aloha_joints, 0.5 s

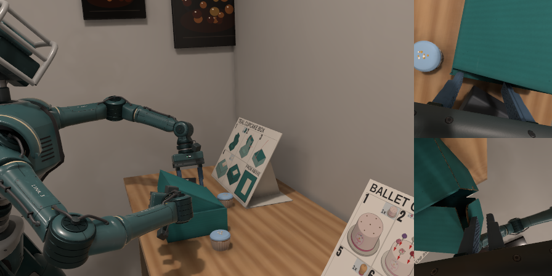R joints 48 51 -63 93 -36 56 -75, 441 -89 139, -8 98 -21, -97 -2 24, 14. L joints 94 26 -110 68 116 -62 -55, 574 116 91, 1 -31 -95, -100 -2 -1, 64. Torso joints 381. Base. Camera 304 -1184 557, 25 95 -21, 96 -26 -5
[1.635, 0.459, -1.928, 1.183, 2.020, -1.090, -0.959, 0.58, 0.832, 0.891, -1.102, 1.629, -0.625, 0.984, -1.312, 0.12, 0.381, 0.000, 0.000, 0.000]

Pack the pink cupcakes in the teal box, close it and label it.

[1.633, 0.458, -1.931, 1.183, 2.017, -1.086, -0.958, 0.58, 0.752, 0.866, -1.092, 1.588, -0.646, 0.959, -1.492, 0.13, 0.379, 0.000, 0.000, 0.000]
